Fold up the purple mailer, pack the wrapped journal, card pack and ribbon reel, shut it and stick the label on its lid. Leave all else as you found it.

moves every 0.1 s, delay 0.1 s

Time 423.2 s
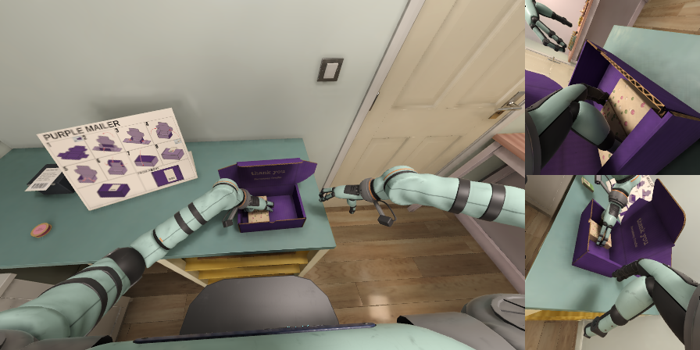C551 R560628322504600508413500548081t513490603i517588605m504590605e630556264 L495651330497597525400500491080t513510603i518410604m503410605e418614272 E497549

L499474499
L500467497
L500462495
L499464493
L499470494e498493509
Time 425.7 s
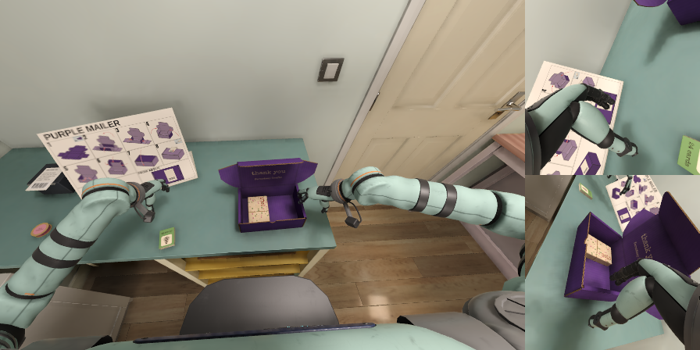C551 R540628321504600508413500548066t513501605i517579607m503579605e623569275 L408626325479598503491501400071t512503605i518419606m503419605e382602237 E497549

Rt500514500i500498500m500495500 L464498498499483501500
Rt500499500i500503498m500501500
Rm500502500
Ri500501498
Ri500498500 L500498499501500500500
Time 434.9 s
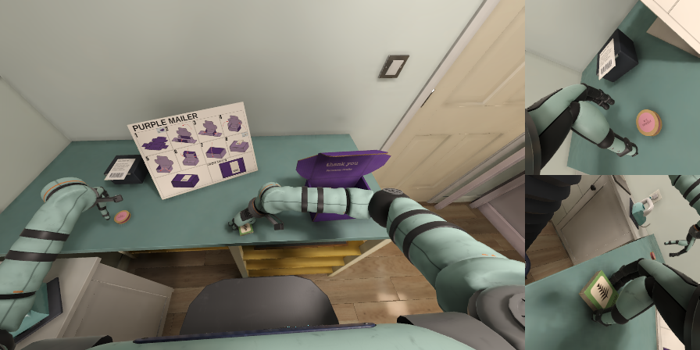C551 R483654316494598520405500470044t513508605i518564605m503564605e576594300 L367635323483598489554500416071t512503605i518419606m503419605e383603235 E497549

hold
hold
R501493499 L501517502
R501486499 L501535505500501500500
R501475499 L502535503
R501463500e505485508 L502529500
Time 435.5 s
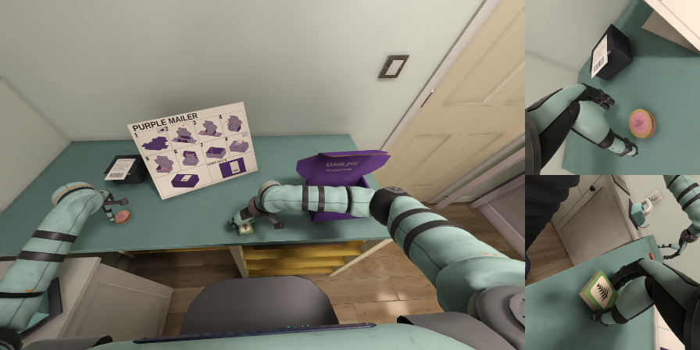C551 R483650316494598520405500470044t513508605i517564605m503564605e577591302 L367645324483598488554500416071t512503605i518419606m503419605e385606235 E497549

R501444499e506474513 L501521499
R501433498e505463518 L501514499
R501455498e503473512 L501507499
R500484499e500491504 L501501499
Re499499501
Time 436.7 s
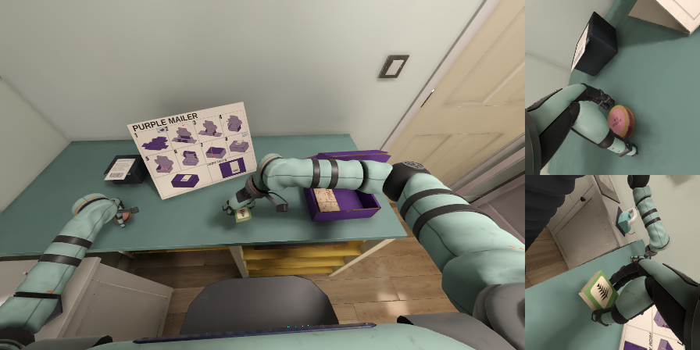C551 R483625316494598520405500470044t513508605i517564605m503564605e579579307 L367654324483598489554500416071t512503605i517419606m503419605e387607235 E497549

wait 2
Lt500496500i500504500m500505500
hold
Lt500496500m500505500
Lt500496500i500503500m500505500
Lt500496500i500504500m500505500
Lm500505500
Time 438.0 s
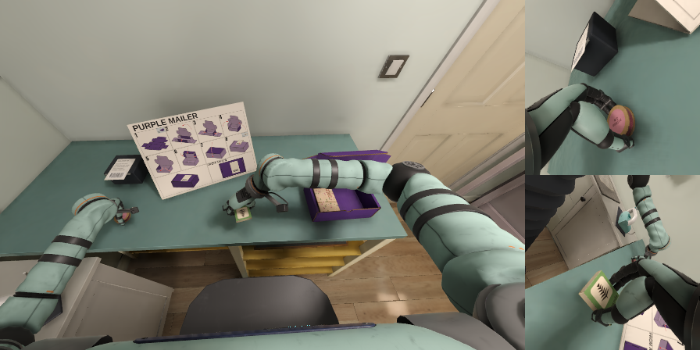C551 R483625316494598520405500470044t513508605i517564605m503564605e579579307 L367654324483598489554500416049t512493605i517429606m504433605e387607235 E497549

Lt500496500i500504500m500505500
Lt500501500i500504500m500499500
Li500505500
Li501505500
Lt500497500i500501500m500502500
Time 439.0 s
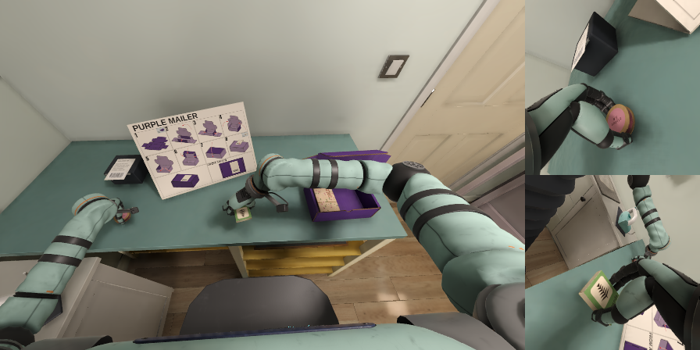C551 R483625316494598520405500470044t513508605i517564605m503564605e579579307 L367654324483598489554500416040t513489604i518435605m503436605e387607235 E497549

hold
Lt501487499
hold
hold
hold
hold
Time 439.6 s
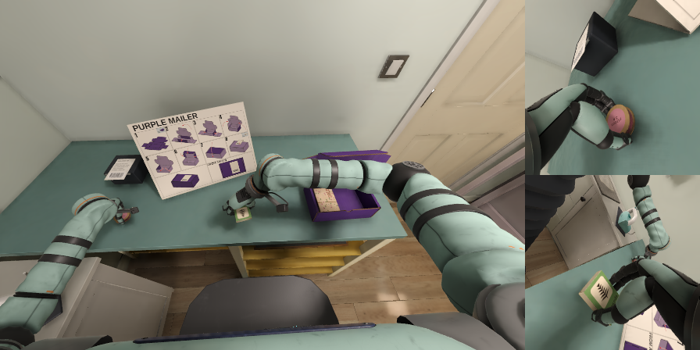C551 R483625316494598520405500470044t513508605i517564605m503564605e579579307 L367654324483598489554500416040t512490604i518437605m503437605e387607235 E497549

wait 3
R524497504500502500500 L501492499
R547496508500504500500 L501485499
R555496509500504501500 L502474499
R555495509500504501500 L503463498
R554496509500504500500 L502453498
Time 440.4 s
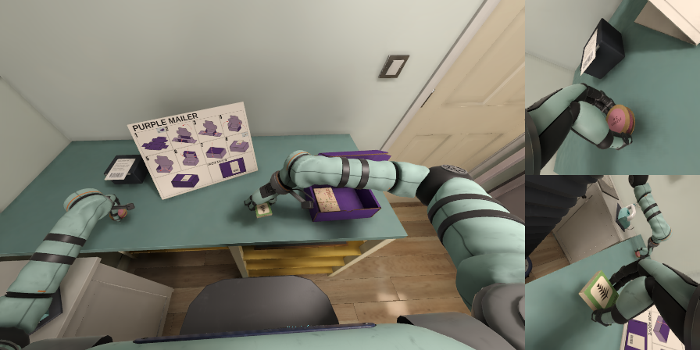C551 R504624320494598521403499476044t513508605i517564605m503564605e599575299 L367644324482598489554500416040t512490604i518437605m503437605e385605235 E497549

R553496510500504499500 L504449499500503500500
R553495510500504499500 L518459497500512499500e488486498
R553496509499504500500 L531473495500521498500
R554498509500504500500 L538486493499527498500
R554500509500504499500 L541496493499529497500
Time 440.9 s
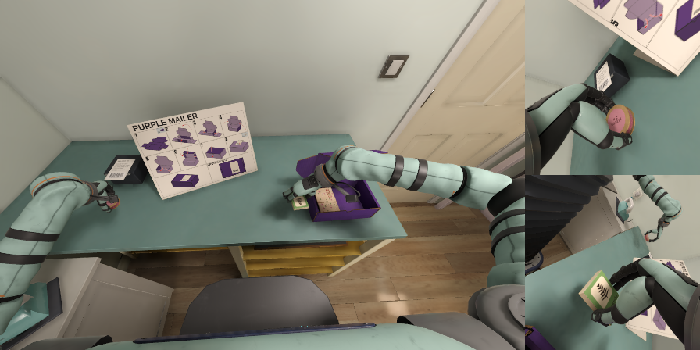C551 R534623326496598521401499484044t513508605i517564605m503564605e618566284 L379626323482598494528499404040t512490604i518437605m503437605e379599232 E497549

R553505509500504499500 L542501493499528497500
R551511510500504500500 L541501493499528497500
R549516510500504500500 L540501493499529497500
R545517509500504499500 L541502494500529497500e500501499
R528510504 L541502494500529496500e501502503
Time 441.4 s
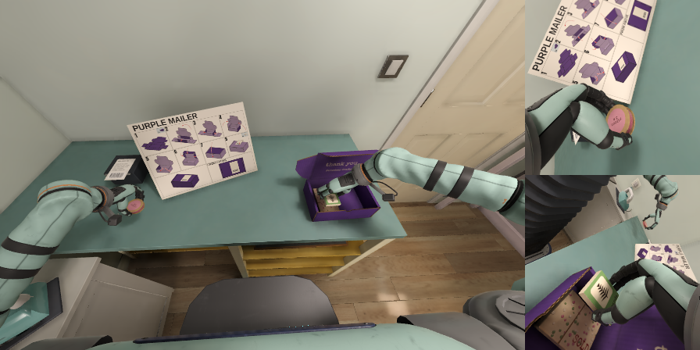C551 R562630332498598521400500491044t513508605i517564605m503564605e626564272 L402626320484599502474498404040t512490604i518437605m503437605e378597229 E497549

L541501494499529496500e500500507
R500499499 L540500494499528497500e501500510
L540501493499528497500e502501513
L541502493500529497500e503503516
L538501494500527497500e504504518
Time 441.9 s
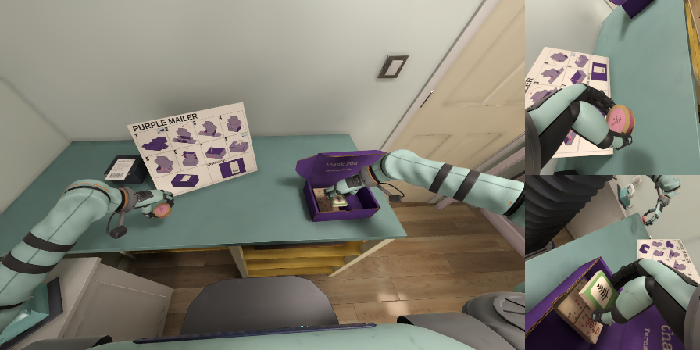C551 R564631332498598521400500492044t513508605i517564605m503564605e626564271 L424628317491599507427499431040t512490604i518437605m503437605e379598235 E497549

L524500496499517497500
hold
hold
hold
hold
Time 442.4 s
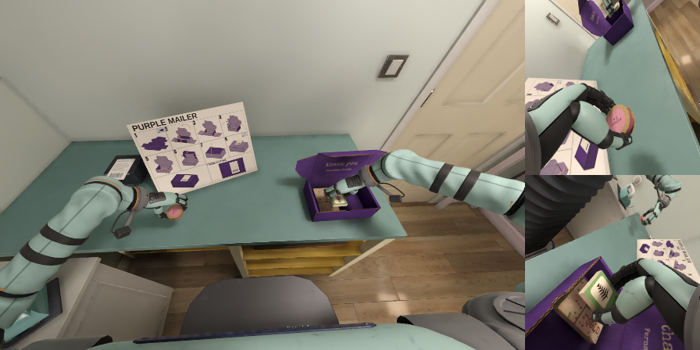C551 R564631332498598521400500492044t513508605i517564605m503564605e626564271 L430628316495600507418500443040t512490604i518437605m503437605e379598238 E497549

hold
hold
L499500500
hold
L500499499
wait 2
R500508505
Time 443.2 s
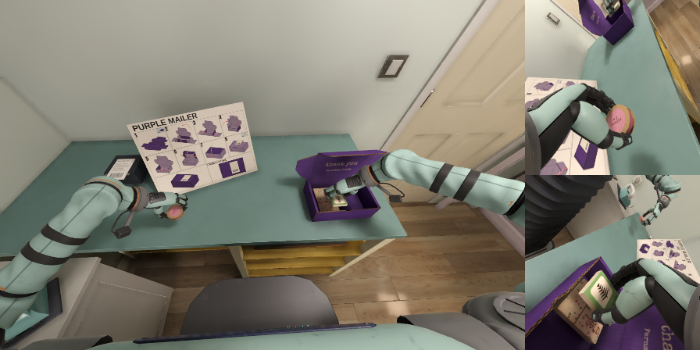C551 R564631332498598521400500492044t513508605i517564605m503564605e626564271 L430628316495600507418500443040t512490604i518437605m503437605e379599238 E497549

R500519510 Lt502487499i499508499
R500523509
R499523506
R499519502
R500515499
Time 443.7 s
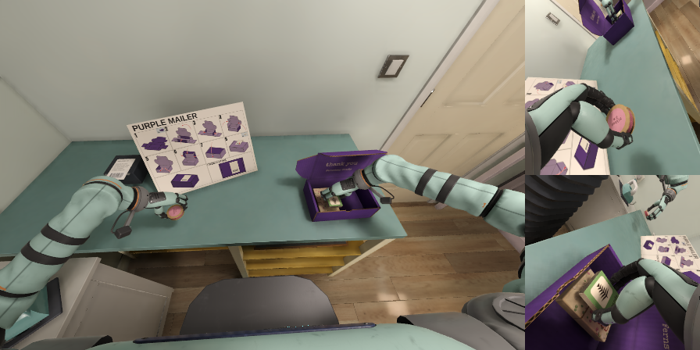C551 R564642336498598520400500491044t513508605i517564605m503564605e622573274 L430628316495600507418500443040t514489604i517436605m503437605e379599238 E497549

R500511498
R500508499
Lt500487499
hold
hold
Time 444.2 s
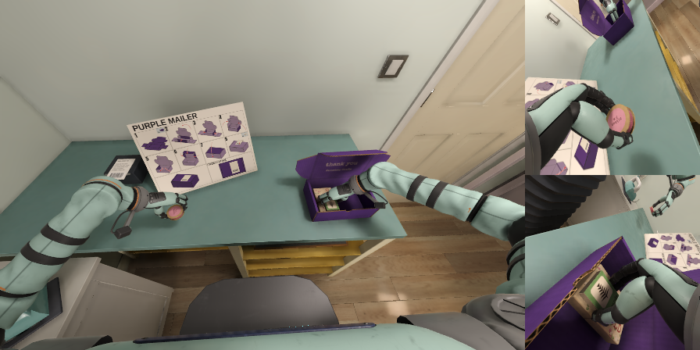C551 R564647336498598521400500492044t513508605i517564605m503564605e622575274 L430628316495600507418500443040t513489605i517436605m503437605e379599238 E497549

R500499499t500506500i500496500m500498500
Rt500501500i500499500m500499500
Rt500499500i500501500m500501500
Rt500499500i500502500m500502500 Lt499487498m501505499
Rt500498500i500503500m500503500
Rt500498500i500503500m500503500
Rt500492500i500513500m500510500
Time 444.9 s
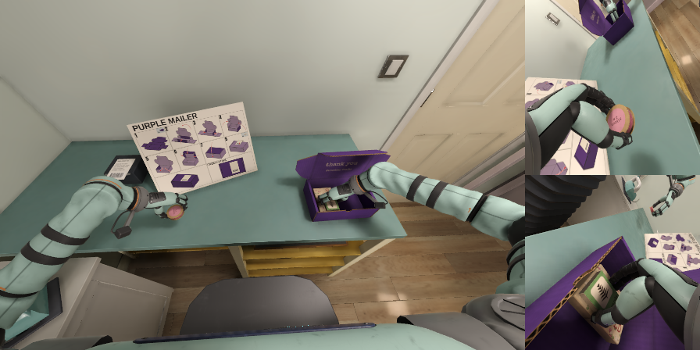C551 R564647336498598521400500492049t513505605i517566605m503567605e622575274 L430628316495600507418500443040t512489604i517436605m504437605e379599238 E497549

Rt500494500i500514499m500510500
Rt500498500i500514499
Ri500505499
Ri500499500
Ri500496501
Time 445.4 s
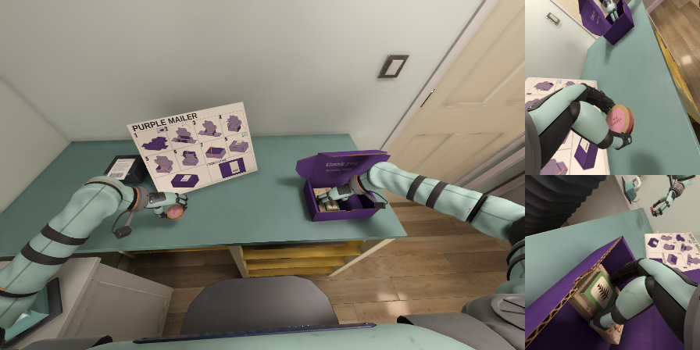C551 R564647336498598521400500492065t513501605i517580605m503577605e622576274 L430628316495600507418500443040t512489604i517436605m504437605e379599238 E497549

hold
hold
R500496499
R500493499
R500486499
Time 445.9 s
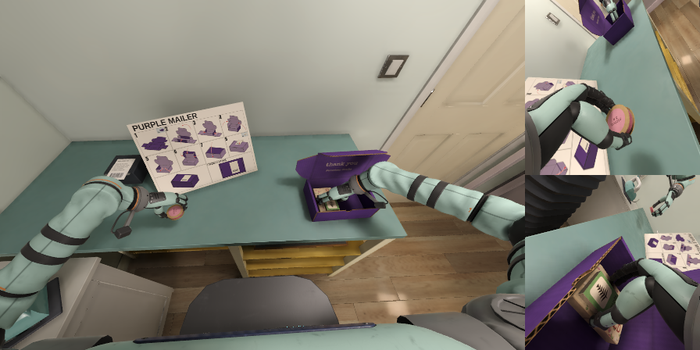C551 R564646336499598521400500492064t512501605i517577606m503577605e622575274 L430628316495600507418500443040t512489604i517436605m504437605e379599238 E497549

R500476499
R500472498
R500474495
R500479493 Lt502488499
R500483493
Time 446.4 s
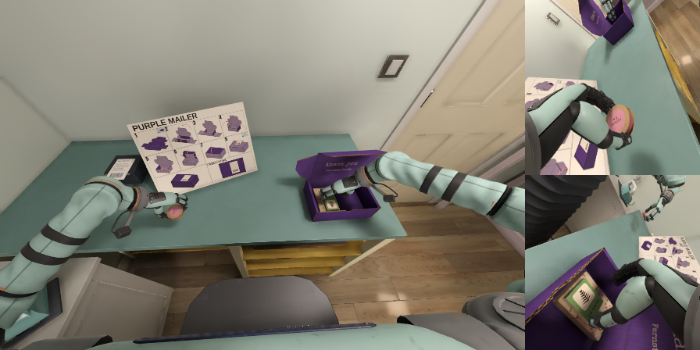C551 R564634334499598521400500492064t512501605i517577606m503577605e625567272 L430628316495600507418500443040t512489604i517436605m504437605e379599238 E497549

R500488495
R500494498
hold
hold
hold
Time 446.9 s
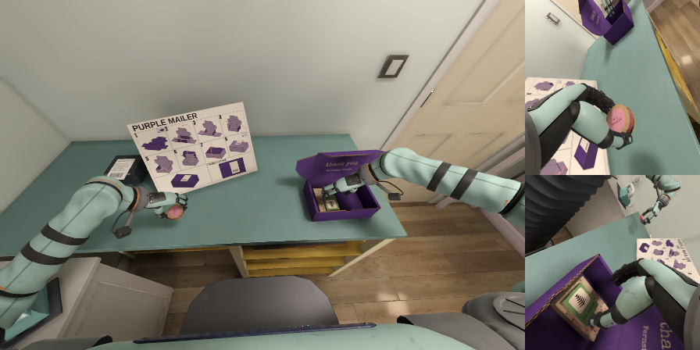C551 R564631334498598521400500492064t512501605i517577606m503577605e626565272 L430628316495600507418500443040t513490604i517436605m504437605e379599238 E497549

R501484484e507482491 L525496499501500501500
R501472472 L551493499502500501500
R502480479 L561490499502500501500e523517534
R501493492 L561491500502500501500t500487498i500508499e529518537
L560492501e534517538
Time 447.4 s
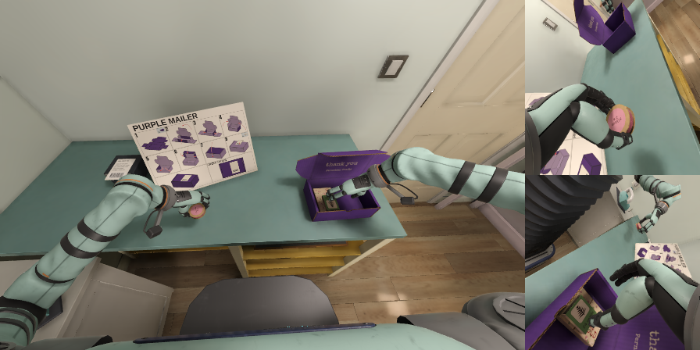C551 R565623326499598521400500492064t512501605i517577606m503577605e629557267 L455626317493599510418500443040t513490604i517436605m504437605e389605253 E497549

L559491501502500500500e538515538
L558491500502500501500e542512536
L555492499e543509532
L534494498501500500500
hold
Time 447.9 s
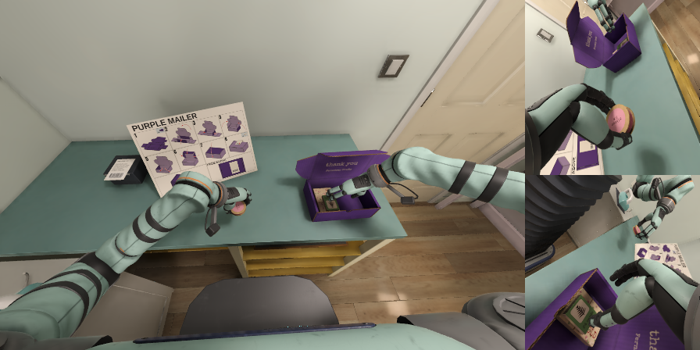C551 R564623326498598521400500492064t512501605i517577606m503577605e628557266 L483622317491599512418499442040t513489604i518436605m504437605e409611270 E497549

hold
L497499499
hold
hold
hold
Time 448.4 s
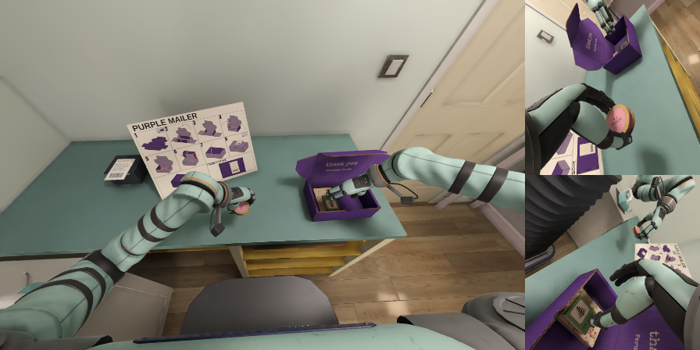C551 R565623326498598521400500492064t512501605i517577606m503577605e629557266 L483622317491599512418500442040t513489604i518436605m504437605e409611270 E497549

hold
R499498499
hold
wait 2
B500498500
B501491500
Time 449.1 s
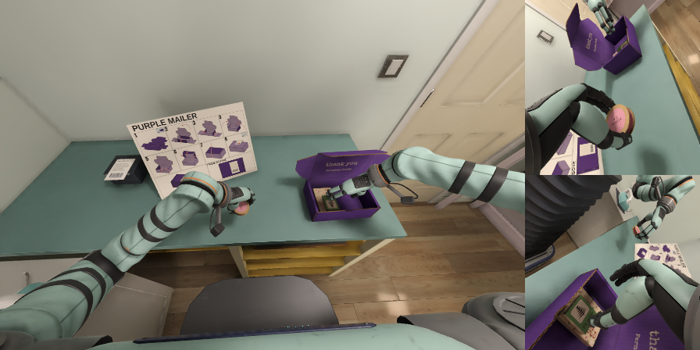C551 R564623326498598521400500492064t512501605i517577606m503577605e629557266 L483622317491599512418500442040t513489604i518436605m504437605e410611270 E497549

B503481500
B505470499
B506461499
B506453499
Lt500488499m500506498 B507446499
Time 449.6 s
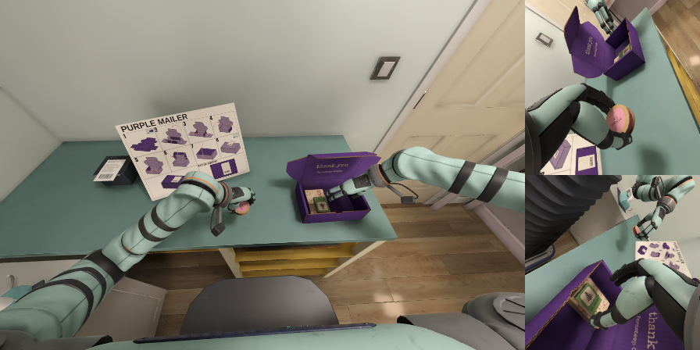C551 R565623326499598521400500492064t512501605i517577606m503577605e633557267 L484622317491599512418500442040t513489604i518436605m504437605e414611271 E497549

B509441499
B509438499
B509435499
B510435499
B510436499
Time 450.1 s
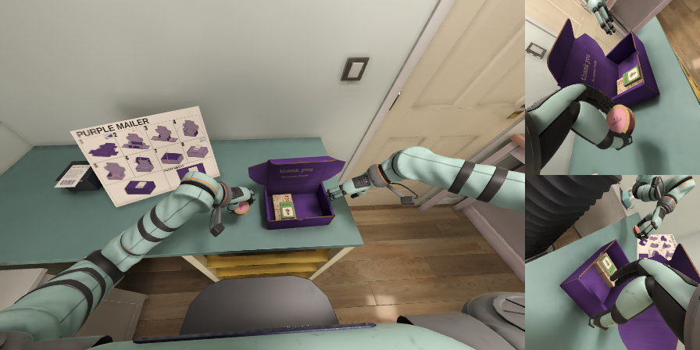C551 R565623326499598521400500492064t512501605i517577606m503577605e633557267 L483622317491599512418500442040t513490604i518437605m504438605e413611271 E497549

B509439499
B508443499
B507449500
B506456500
B505464499
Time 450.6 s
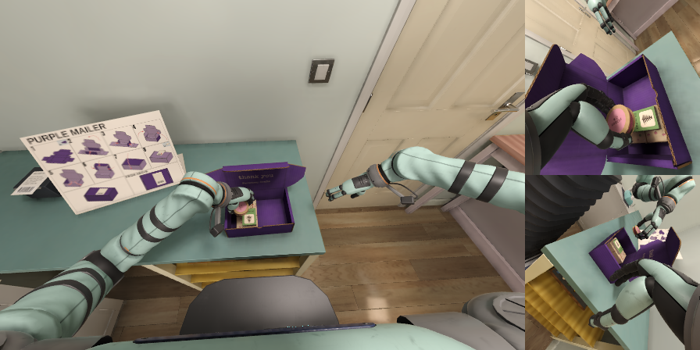C551 R564623326498598521400500492064t512501605i517577606m503577605e630556267 L483622317491599512418499442040t513490604i518437605m504438605e410611270 E497549

B504474499
B503484500
hold
hold
hold
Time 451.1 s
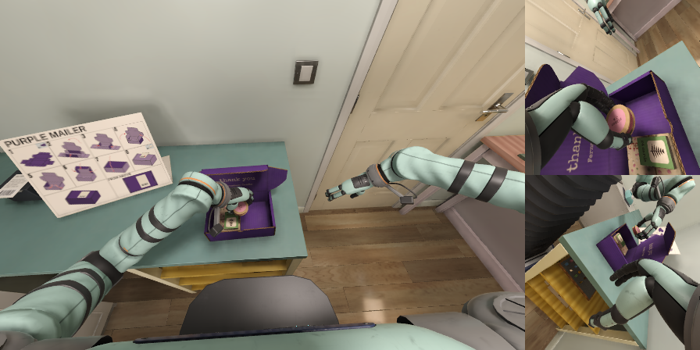C551 R563623326498598521400500492064t512501605i517577606m503577605e627556266 L482622316491599512418499442040t513490604i518437605m504438605e407611269 E497549

hold
hold
hold
hold
hold
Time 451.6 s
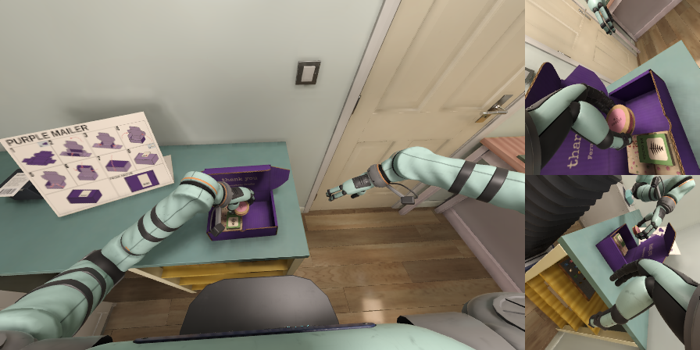C551 R564623326498598521400500492064t512501605i517577606m503577605e628557266 L483622317491599512418500442040t513490604i518437605m504438605e409611270 E497549

hold
L509507497502500501500
L521516496503500502500
L526518496503499502500
L524516496503499502500
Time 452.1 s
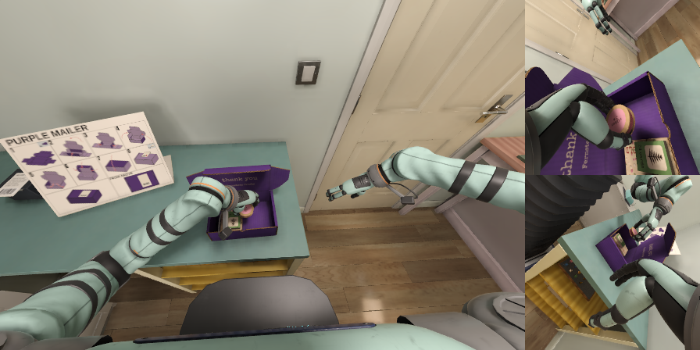C551 R565623326499598521400500492064t512501605i517577606m503577605e629557266 L490627316489598515418499442040t513490604i518437605m504438605e416614269 E497549

L514509497502500501500
L504502498
hold
hold
hold
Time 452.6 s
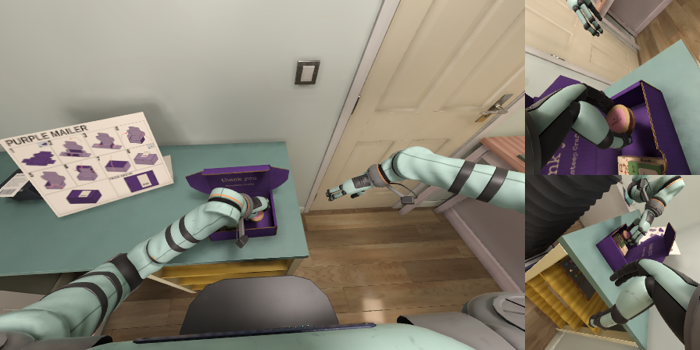C551 R564623326498598521400500492064t512501605i517577606m503577605e629557266 L495631315487598517419499442040t513490604i518437605m504438605e419616269 E497549

hold
L500515505
L501531510
L500537509
L498537506
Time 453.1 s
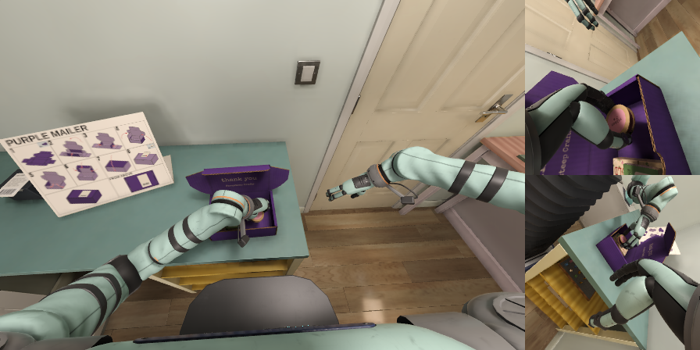C551 R564623326498598521400500492064t512501605i517577606m503577605e629557266 L495640319487598517419499442040t513490604i518437605m504438605e418617267 E497549

L498528502
L499518499
L500512498
L500508499
hold
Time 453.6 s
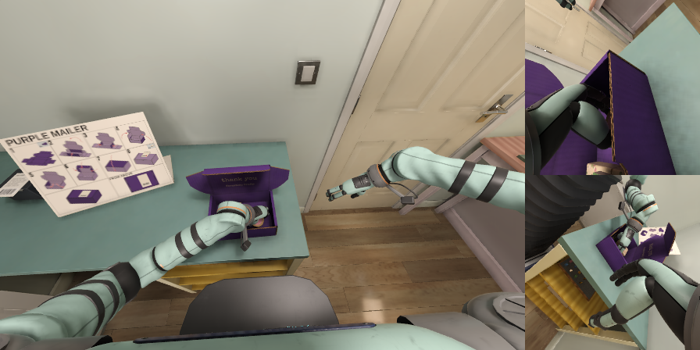C551 R564623326498598521400500492064t512501605i517577606m503577605e629557266 L495653320487598517419499442040t513490604i518437605m504438605e418618264 E497549

L499500499
hold
Lt502487499i500506499
Lt501490499i500505499m500504498
Lt500497500i500502500m500501500
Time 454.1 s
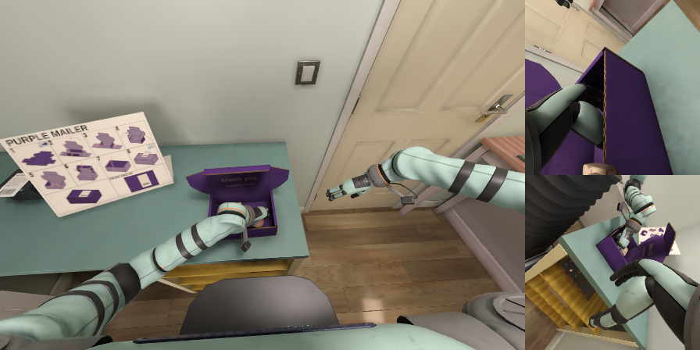C551 R564623326498598521400500492064t512501605i517577606m503577605e629557267 L495653320488598517419500442040t513490604i518437605m504438605e418618264 E497549

Lt500501500i500499500m500499500
Lt500501500i500499500m500499500
Lt500502500i500498500m500498500
Lt500502500i500497500m500497500
Lt500505500i500492500m500492500
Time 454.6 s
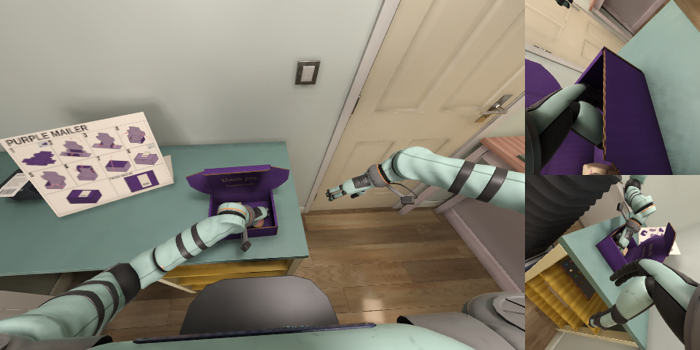C551 R564623326498598521400500492064t512501605i517577606m503577605e629557267 L495653320488598517419500442044t513492604i517435605m504436605e418618264 E497549

Lt500510500i500484500m500487500
Lt500508500i500482500m500488500
Lt500504500i501484499
hold
Lt500499500i501500500
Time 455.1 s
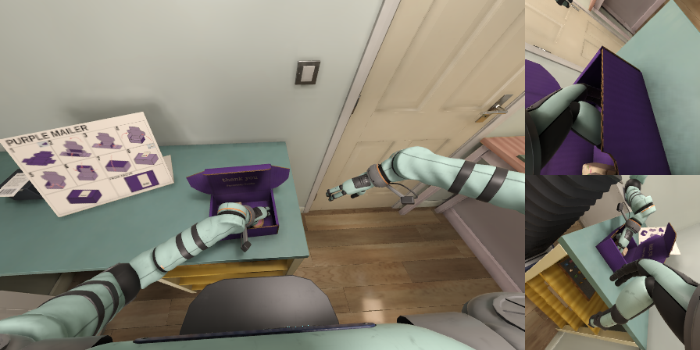C551 R564623326498598521400500492064t512501605i517577606m503577605e629557266 L495654320488598517419500442069t513501604i518416605m504422605e418618264 E497549

Li500505501
Li500506501
Li500505500
hold
Li500503500
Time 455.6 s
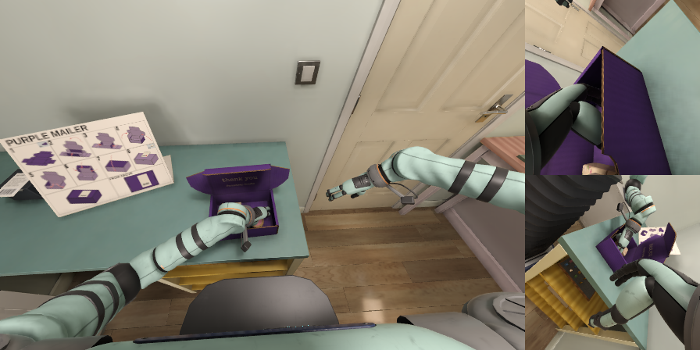C551 R564623326498598521400500492064t512501605i517577606m503577605e629557266 L495654320488598517419500442066t512500604i518422605m504422605e418618264 E497549

hold
L499498499i499501501
L499495499
L499490499
L499481499
L499472499i500499499
L500466496
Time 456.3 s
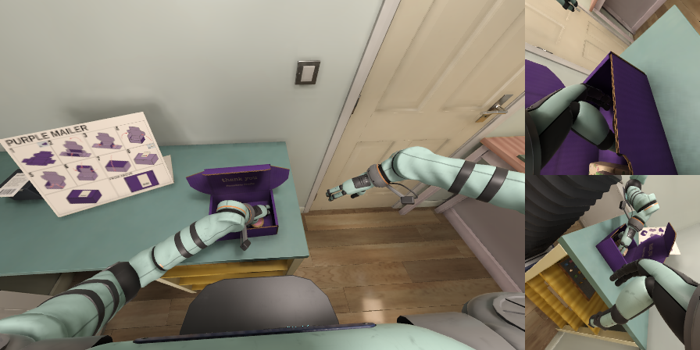C551 R564623326498598521400500492064t512501605i517577606m503577605e629557266 L495648320488598517419500442065t513500604i517422606m504422605e418617266 E497549

L500463494
L500466494
L499473494
L499485496
hold
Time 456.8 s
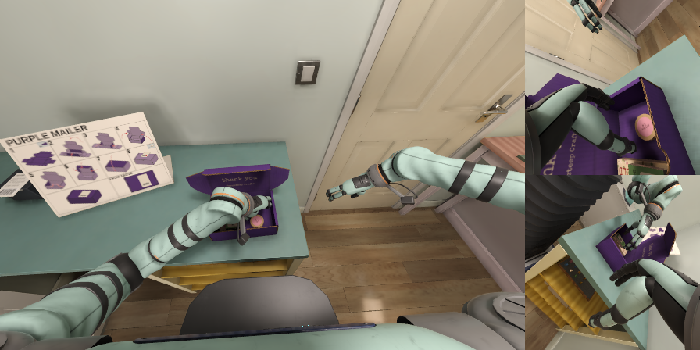C551 R564623326498598521400500492064t512501605i517577606m503577605e629557266 L495631317488598517419500442066t513500604i517421605m504422605e419615269 E497549

hold
hold
R490496505506490504500t500505500i500496500m500494500 L478488500506511499500t500494500i500508500m500506500
R482493510511480508500t500510500i500490500m500489500 L456478500511521498500t500488500i500513500m500511500
R478492512512477509500t500511500i500490500m500488500 L447476500512525497500t500488500i500514500m500512500
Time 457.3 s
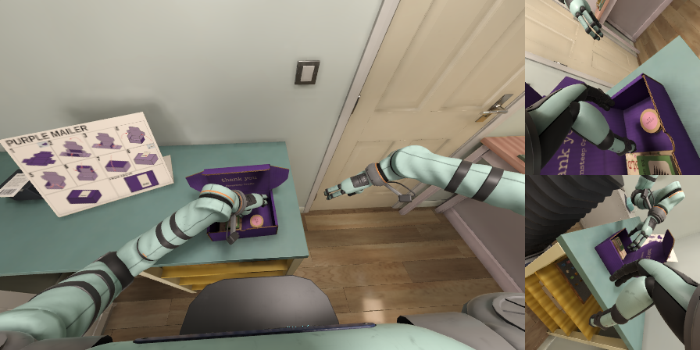C551 R560622329489595528403495476055t513505605i517573606m503572605e627560268 L486626318492596526411505456055t513495604i517428605m504426605e406611268 E497549

R477493513513478509500t500511500i500490500m500493500 L446476501512526497500t500489500i501506500m500511500e437466479
R478493513513478509500t500503500i500496500m500495500 L447476501512525498500t500496500i501505500m500505500e444463475
R480493513513477509500t500503500i500496500m500497500 L449475501512525498500t500497500m500504500e450459473
R481493513513477510500t500499500i500498500m500499500 L449475501512525498500t500501500i500501500m499500500e458458472
R480494513513478510500t500507499i500494499m500498500 L449475502513525498500t500493499i499504500m500503500e469464473
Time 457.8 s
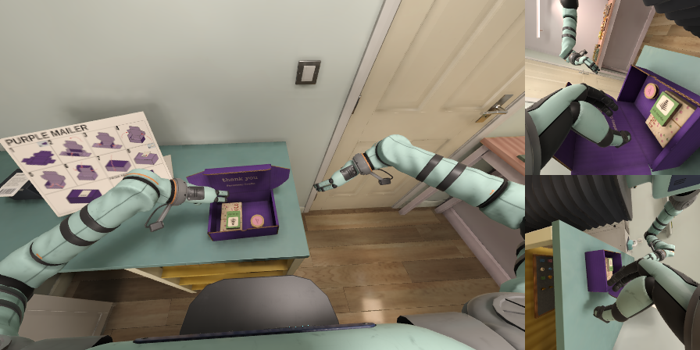C551 R548618337457582538424490435038t513513605i517564606m503563605e621573277 L459613319514588546401514505037t513486605i518437605m504437605e377590254 E497549

R480494514513478509500t500501500i500499500m500499500 L448475503513525498500t500499500i500501500m500501500e480474477
R479493515513478509500t500505499i500496499m500498499 L448476504512525497500t500495500i500503500m500502500
R479494515513478509500t500499500i501502500m501500500 L452482506512525497500t500501500i500499500m500499500
R481495513512479508500m500501500 L459489509513525497500
R489496508507487505500t500499500 L469502514513525497500m500499500
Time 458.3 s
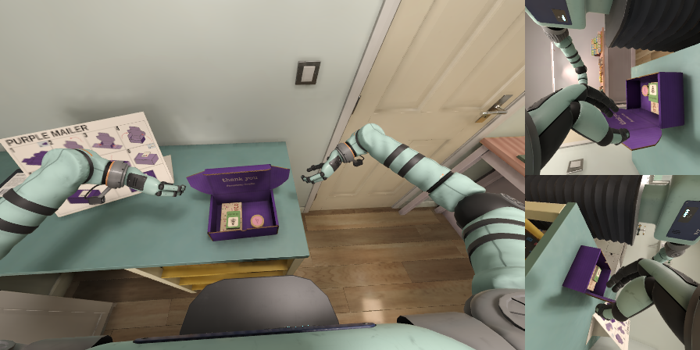C551 R536615345429563530460499408033t513517604i518562605m504562605e607581290 L433603323543574552416512553033t513483604i518438605m503437605e371582247 E497549

Ri500501500 L478516520513525498500
L487526524513525499500
L493529525512523499500
L497519515507514499500
L499506504
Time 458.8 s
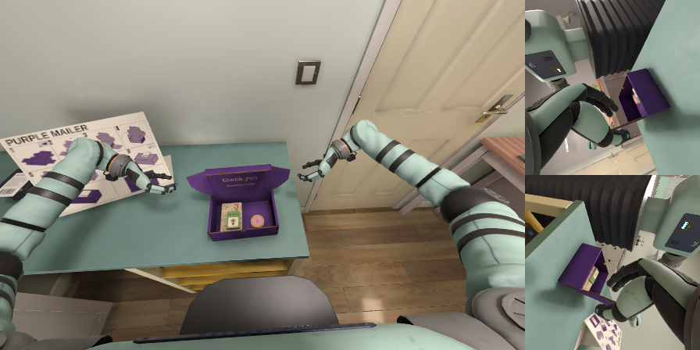C551 R535615346427562529463500407034t513516604i518563605m503563605e605581291 L427614333566561543445501583034t513484604i518438605m503437605e380587263 E497549

Rm500499500 L500500499501500501500
hold
hold
hold
hold
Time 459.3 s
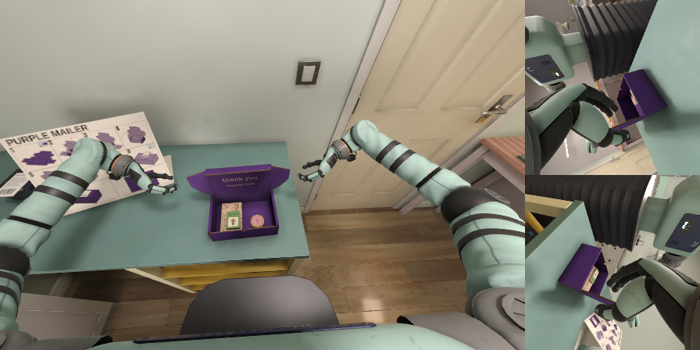C551 R535615346427562529463500407033t513516604i518563605m503562605e606581291 L427615334566562543445500583034t513484604i518438605m503437605e380587264 E497549

L501498500
R501499499
hold
hold
hold
R490498497 L510499499
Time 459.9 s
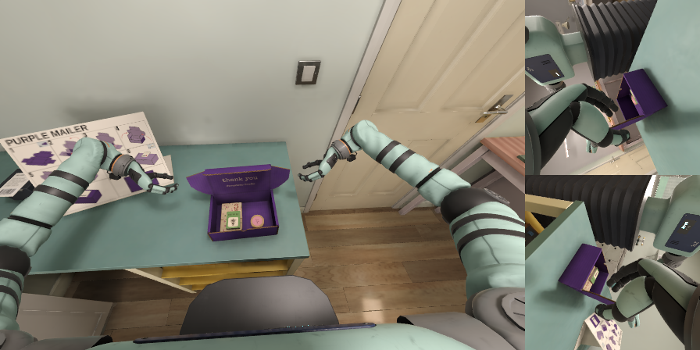C551 R535615346427562529463500407033t513516604i518563605m503562605e606581291 L427614334566562543445500583034t513484604i518438605m503437605e380587264 E497549

R481497495 L519499499500499500500
R479497495 L521499500
R479498496 L521499501
R480499497 L521498502
R482499498e491500507 L519498502
